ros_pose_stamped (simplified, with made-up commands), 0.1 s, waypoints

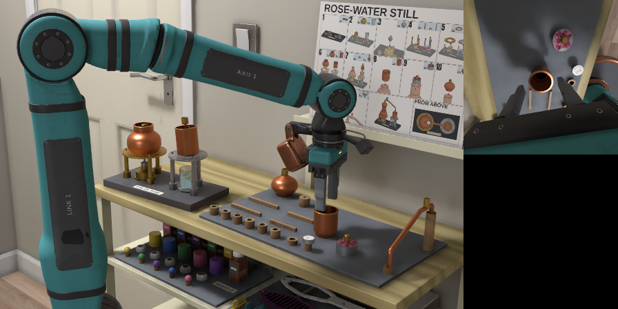R 524 -200 90, 1 0 -100, -91 -42 -1, 65. Camera -443 -1133 598, 58 76 -29, 80 -61 0
pose: {position: {x: 0.5243, y: -0.1998, z: 0.0895}, orientation: {x: -0.844, y: 0.536, z: -0.003, w: 0.002}}
gripper: {position: 0.0651}

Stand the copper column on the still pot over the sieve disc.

pose: {position: {x: 0.5247, y: -0.2007, z: 0.0743}, orientation: {x: -0.845, y: 0.535, z: -0.003, w: 0.003}}
gripper: {position: 0.0645}
